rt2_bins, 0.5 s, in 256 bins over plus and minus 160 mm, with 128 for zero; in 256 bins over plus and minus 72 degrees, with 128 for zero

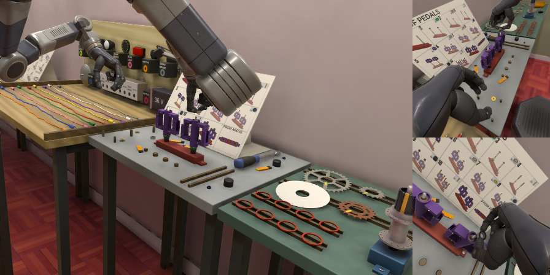R 462 -80 150, 1 0 -100, 99 12 1, 7, tips 18 32 107, 18 61 108, 7 45 63, -10 43 56, -22 42 51. L 369 264 177, -32 -34 -88, -73 69 0, 33, tips 15 -23 124, 24 -71 125, 6 -70 125, -10 -40 66, -21 -39 60. Base. Camera -260 -757 390, 72 63 -30, 68 -73 9

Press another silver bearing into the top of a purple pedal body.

0 128 131 128 128 128 128 255 128 128 128 128 128 128 128 128 128 128 128 128 128 128 128 128 128 128 128 128 128 168 128 128 128 128 128 128 128 128 128 128 128 128 128 128 128 128 128 128
